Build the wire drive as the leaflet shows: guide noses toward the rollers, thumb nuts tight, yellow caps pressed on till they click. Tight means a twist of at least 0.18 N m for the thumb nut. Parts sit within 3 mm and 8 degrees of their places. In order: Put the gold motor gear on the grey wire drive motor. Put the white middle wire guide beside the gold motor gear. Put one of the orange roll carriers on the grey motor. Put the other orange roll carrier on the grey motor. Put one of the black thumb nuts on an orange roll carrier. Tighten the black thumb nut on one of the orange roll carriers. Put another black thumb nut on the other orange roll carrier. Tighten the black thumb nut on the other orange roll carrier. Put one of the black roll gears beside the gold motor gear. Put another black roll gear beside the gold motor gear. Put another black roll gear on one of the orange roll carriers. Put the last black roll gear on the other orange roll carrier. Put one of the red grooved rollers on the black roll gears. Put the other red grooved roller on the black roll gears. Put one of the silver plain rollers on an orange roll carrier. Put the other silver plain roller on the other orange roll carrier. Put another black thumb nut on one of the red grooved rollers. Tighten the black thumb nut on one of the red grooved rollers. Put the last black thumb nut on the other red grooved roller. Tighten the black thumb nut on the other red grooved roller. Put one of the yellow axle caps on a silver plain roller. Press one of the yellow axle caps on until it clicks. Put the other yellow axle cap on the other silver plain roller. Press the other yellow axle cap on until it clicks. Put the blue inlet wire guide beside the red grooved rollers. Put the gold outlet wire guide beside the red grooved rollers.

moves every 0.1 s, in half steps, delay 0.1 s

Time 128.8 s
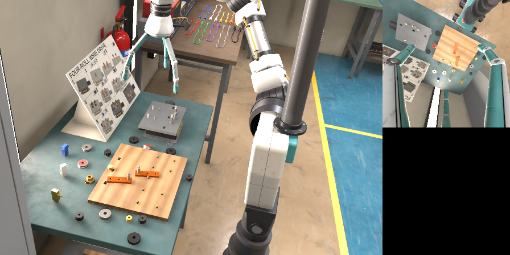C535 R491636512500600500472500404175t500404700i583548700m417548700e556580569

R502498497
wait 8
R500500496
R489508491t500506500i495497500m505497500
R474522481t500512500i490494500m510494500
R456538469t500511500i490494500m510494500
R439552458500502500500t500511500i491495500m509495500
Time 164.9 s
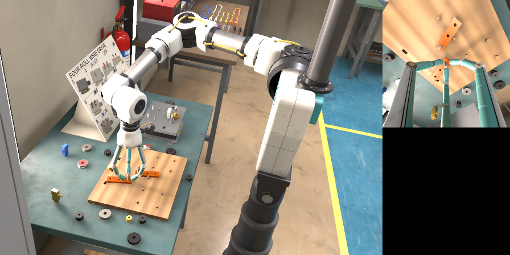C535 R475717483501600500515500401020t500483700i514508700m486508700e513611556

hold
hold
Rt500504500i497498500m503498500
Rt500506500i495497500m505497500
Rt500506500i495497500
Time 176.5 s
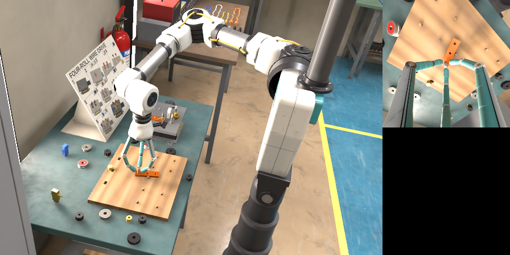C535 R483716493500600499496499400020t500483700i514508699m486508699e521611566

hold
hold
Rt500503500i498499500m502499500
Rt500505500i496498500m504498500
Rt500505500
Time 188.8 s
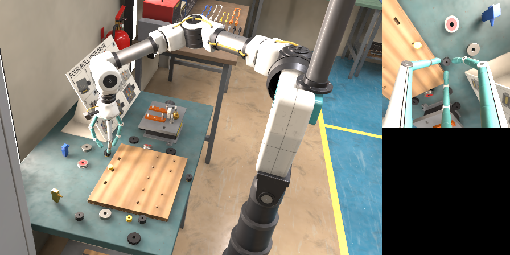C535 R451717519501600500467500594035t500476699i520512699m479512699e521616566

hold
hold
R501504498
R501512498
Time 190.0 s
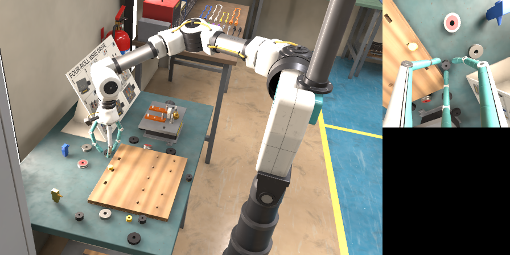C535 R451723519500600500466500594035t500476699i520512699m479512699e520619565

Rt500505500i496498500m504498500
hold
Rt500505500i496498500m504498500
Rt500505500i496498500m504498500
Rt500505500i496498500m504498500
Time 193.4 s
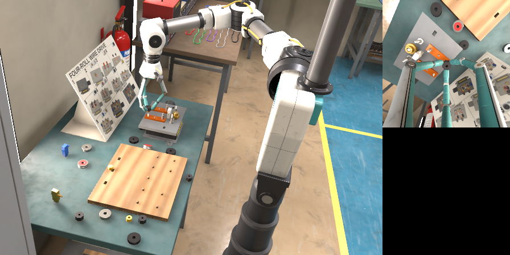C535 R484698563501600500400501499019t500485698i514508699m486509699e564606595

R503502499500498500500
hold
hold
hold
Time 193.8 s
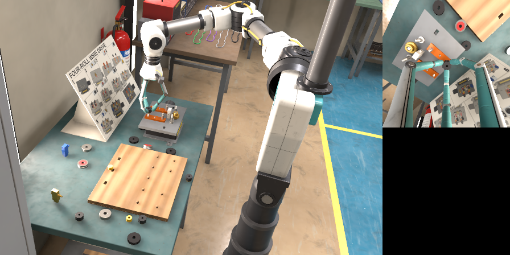C535 R484699563501600500400501499019t500485698i514508699m486509699e564606595

hold
R501498498501500503500
R503502499
R503506499
R503510499i484492494m515492495
R502512497
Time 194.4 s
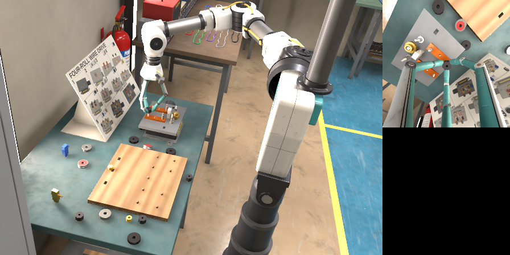C535 R484700563500600500400500499019t500485698i514508699m486509699e565607596

R502512497
R502512497
R502510497
hold
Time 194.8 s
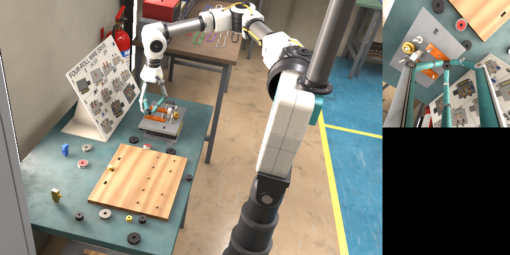C535 R484702563499600500400499499019t500485698i514509699m486508699e564608595

hold
R499502497t500511497i481489492m519491493
R499502497500508500500t500513496i479488491m521490491
R499502497500546500500
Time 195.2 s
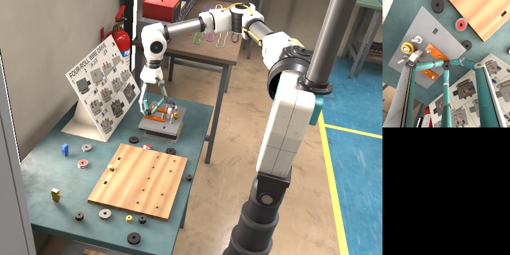C535 R484702563499600500400499499019t500485698i514508699m486508699e564608595

R499500497498590499500
R499500497498624499500m520491492e497502501
R499500497498640499500
R499500497500646500500
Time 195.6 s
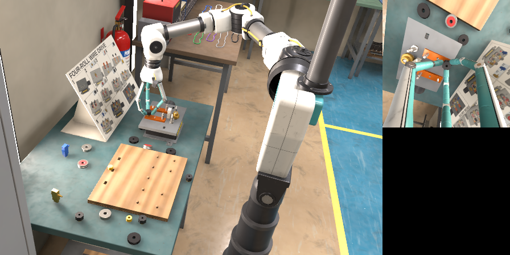C535 R484702563500600500411500545019t500485699i514508699m487508698e564608595

R499502497500648500500e503500502
R499502497500648500500
R501500498500648500500
R501500498500648500500e503500502
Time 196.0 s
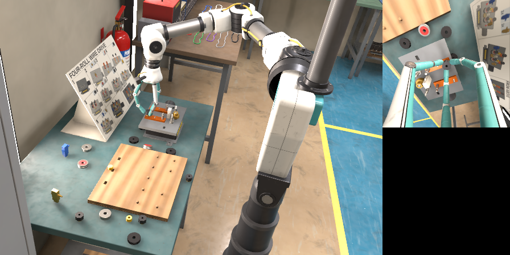C535 R484703563500600500472500596019t500485699i514508699m487508698e564608595

R501502498500648500500
R501502498500646500500
R501502498500646500500
R501502498500646500500
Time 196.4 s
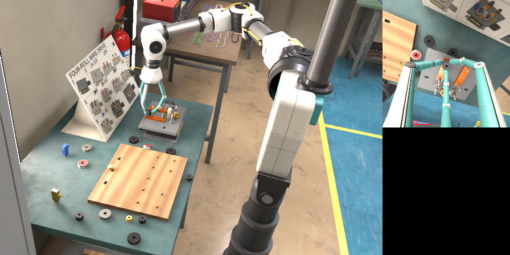C535 R483703563499600500552501586019t500485699i514508699m487508698e564608595

R503502499500648500500
R503502499500648500500
R503502499500648500500
R503502499498648499500
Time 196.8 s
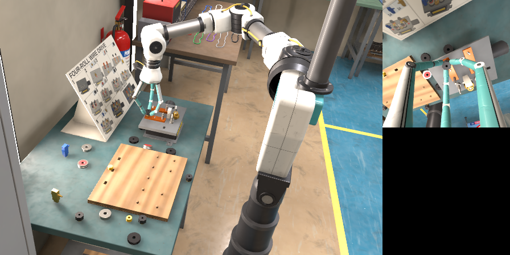C535 R483703563499600500595501530019t500485699i514508699m487508698e564608595

R504502498498648499500
R504502498500648500500
R504502498500648500500
R504502498500648500500
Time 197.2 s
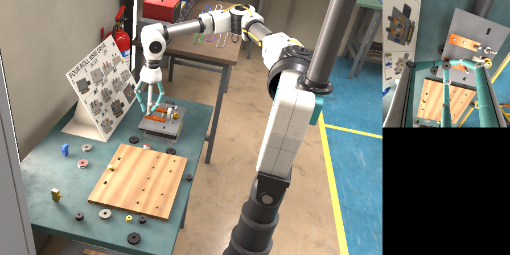C535 R483703563499600500587501450019t500485699i514508699m487508698e564609595

R504502498498648499500
R504502498498646499500
R502502497498646499500
R503502495500648500500
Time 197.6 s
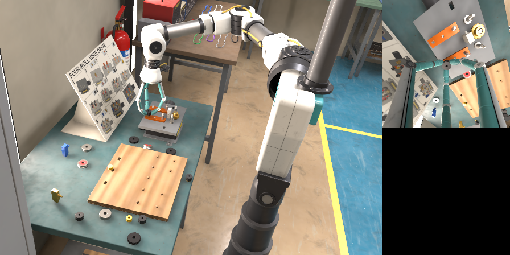C535 R483703563499600500522500402019t500485699i514508699m487508698e564610596

R503502495500648500500t501514496i478490491m519491493
R503502495500648500500
R502502497498640499500
R502502497500602500500
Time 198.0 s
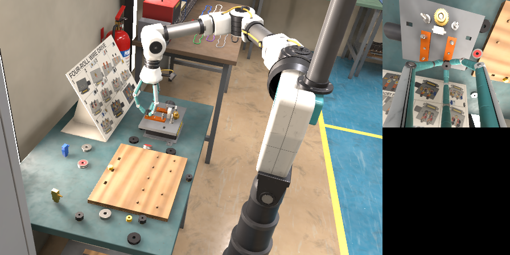C535 R483703563499600500435500424019t500485699i514508698m486508699e565612596

hold
R502502497500522500500
hold
hold
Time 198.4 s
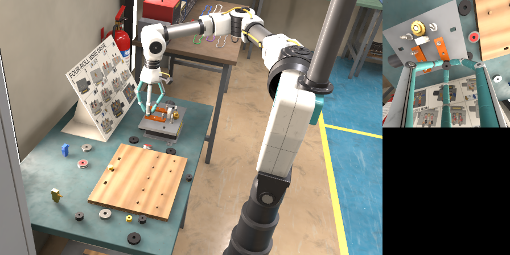C535 R484703563500600500414500450019t500485699i514508698m486508699e565612596

hold
R500500496t500507498i489495496m510496497
R500498496500494500500t500501500i500500501m500500501
R500498496500456500500t500499500i501500500m499500500
R500498496500414500500t500499500i501501500m499501500
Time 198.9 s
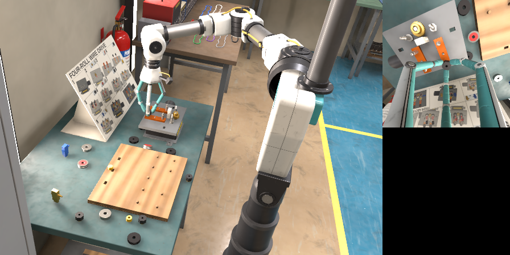C535 R484703563500600500413500450020t500484699i515508699m485508699e565612596

R502498497500382500500t500498499i501501499m499502499
R502496497500368500500t500498500i502501500m499502500
R502496497502364501500t500498500i502501500m498501500e502496501
R502498497502362501500t500498500
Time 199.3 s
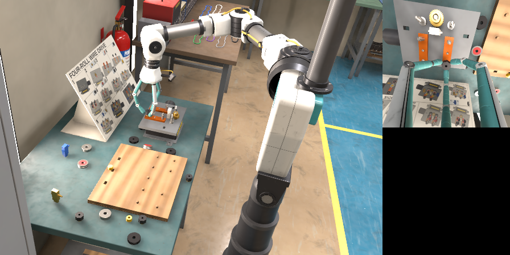C535 R483703563500600500452500412025t500481699i516510699m483509699e565613596

R501498498502362501500t500498500i502501500m498501500
R501496498500362500500
R501496498500362500500t500499501i501500501
R502498497500362500500t500499501i501500501e498498499
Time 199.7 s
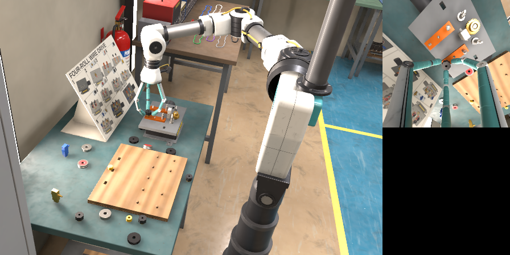C535 R483703563500600500528500404030t500479699i519511699m481510699e565612596

R502498497500362500500m500501500
R502498497502362501500
R502498497502362501500
R501498498502362501500
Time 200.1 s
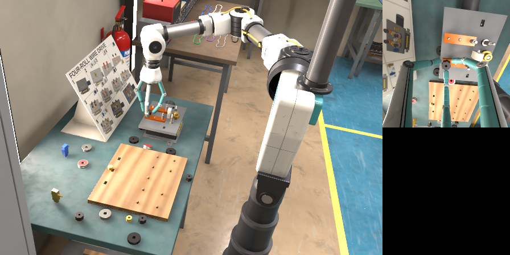C535 R484703563500600500587500452032t500478700i519511700m481511699e565612596

R501496498500362500500
R501496498501362498500e500500500
R502498497500362500500
R500498496502362501500
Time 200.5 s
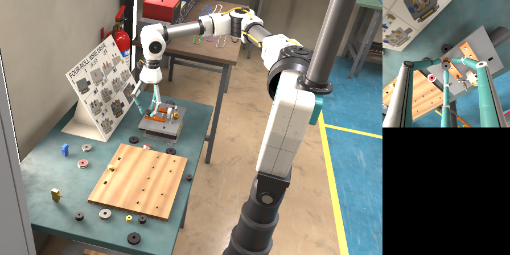C535 R484703563500600500596500527032t500478700i519511700m481511699e565612596

R502498497500362500500e500498500
R502498497500362500500
R501496498500362500500
R501496498500362500500
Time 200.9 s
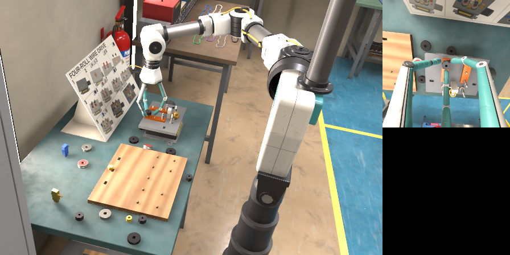C535 R484703563500600500549500587032t500478700i519511700m481511699e564612596

R501496498502362501500
R502498497502362501500e500496500
R502498497500362500500
R502498497500364500500
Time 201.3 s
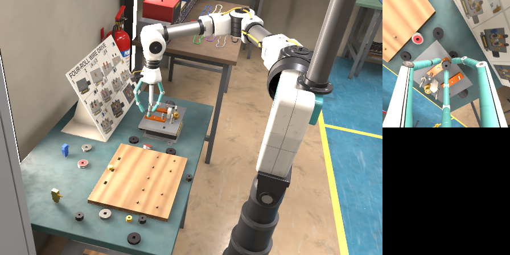C535 R483703563499600501473499596032t500478700i519511700m481511699e565612596

R501496498500364500500
R501498498500362500500
R501498498501362498500
R500498496501368498500e500500500
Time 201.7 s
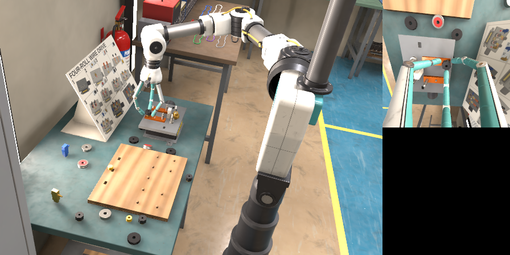C535 R484703563499600500409499541032t500478700i519511700m481511699e565612596

R500496496500406500500
R502496497500448500500
hold
hold
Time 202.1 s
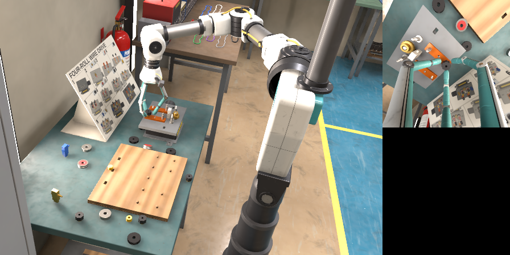C535 R483703563500600500400500494032t500478700i519511700m481511699e565612596

hold
hold
R499498497t500506500i495497500m503498501
hold
R499496497t500506500i495497500m504497500
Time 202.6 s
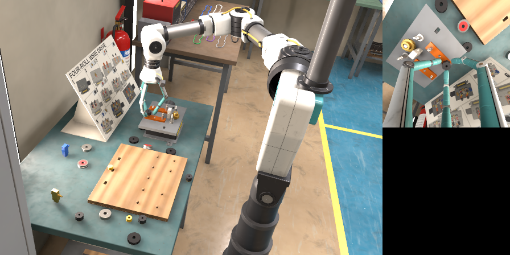C535 R484703563500600500400500491029t500480700i518510700m482511699e565612596

R499496497502506501500t500501500i499500500m505497500
R499496497502542501500m505497500
R499498497500584500500t500506498i494497498m504497498
R502498497500618500500t500513496i487492495m510493495e500502500
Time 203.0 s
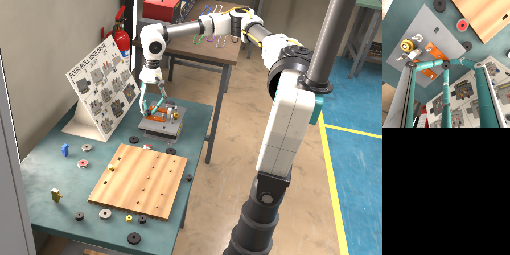C535 R483703563500600500400500497022t500482700i516509700m486509700e564612596

R502498497500632500500t500515495i484491494m513491494
R502496497500636500500i486491494
R500496496500638500500m512490495e500500500
R499496497500638500500i487490495
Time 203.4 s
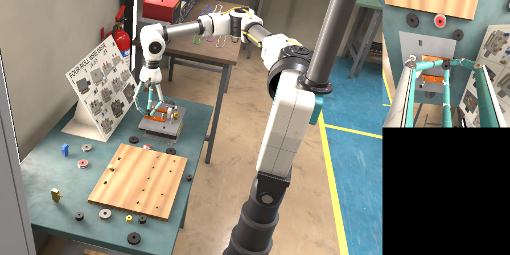C535 R483703563500600500421500561019t500484699i513509699m487509699e564612595

R499496497500638500500
R499496497500638500500
R500496496500638500500t500514495i487489494m513489494e502498501
R500496496500638500500t500516495i485488494m516487493
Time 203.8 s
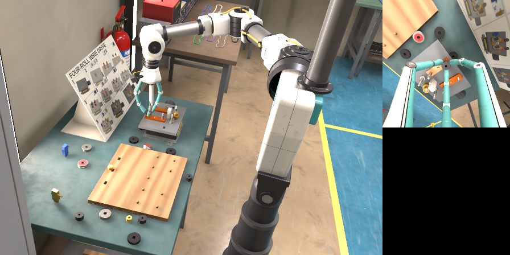C535 R483703563501600500487500599019t500484699i513509699m487509699e564612595

R499496497502638501500t500518494i483486492m517486492
R499496497500638500500i482486492m518485491
R499496497500638500500i482485492
R499496497500640500500e506502502
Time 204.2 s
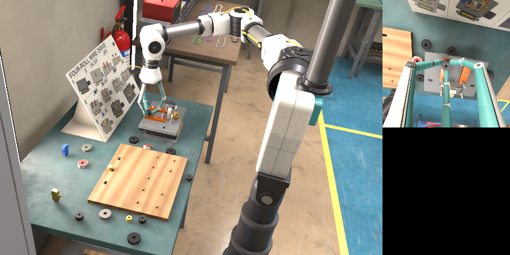C535 R483703563501600500568500573019t500484699i513509699m487509699e564612595

R499496497500640500500
R499496497500638500500
R499498497500638500500e502496501
R499496497500638500500m517484492
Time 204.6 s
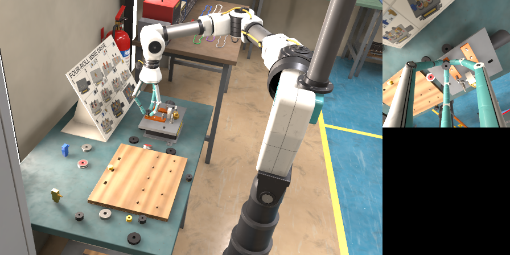C535 R483703563500600499599500514019t500484699i513509699m487509699e564612595

R499496497500638500500
R499496497500638500500
R499496497500638500500
R499496497500638500500
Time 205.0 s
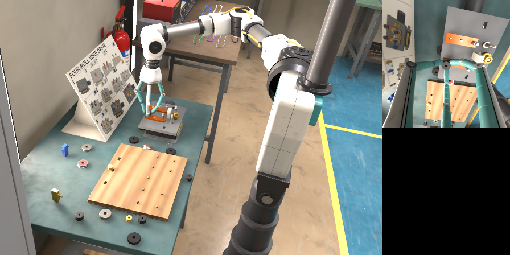C535 R483703563500600499580499440019t500484699i513508699m487509699e564612596

R501498498500638500500
R501498498500638500500i482485492m516483492e500496500
R501496498500640500500
R501496498500640500500
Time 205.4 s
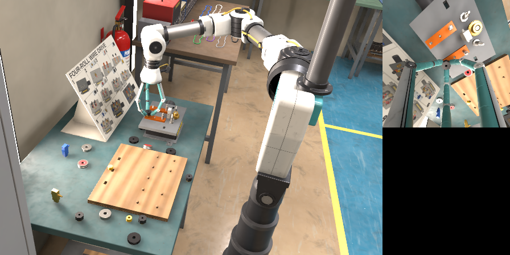C535 R483703563499600499515499401019t500484699i513508699m487508699e565612596

R501498498500638500500
R501498498500638500500
R501498498500630500500
R501496498500596500500
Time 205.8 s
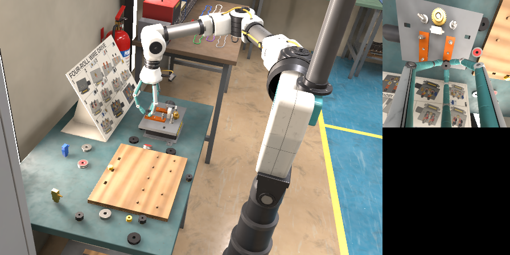C535 R483703563499600500441499420019t500484699i514508699m487508699e565612596

hold
hold
hold
hold
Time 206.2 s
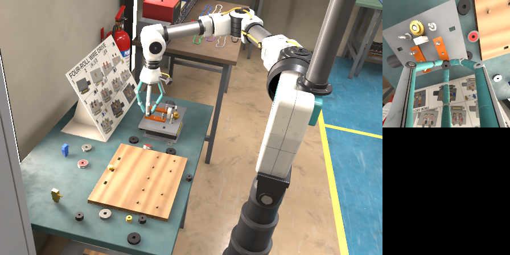C535 R483703563499600500413499450019t500484699i513508699m487508699e565612596

R501498498500500500500i483485492m515483492
Rt500509497i491492496m508491496
Rt500500501i499500500m501500500
R502496497t500499500i501501500m499501500
Rt500499500i501501500m498501500
Rt500499499i501501500
Rt500498500i502501500m498501500
Rt500496500i504502500m496502500
Rt500497500
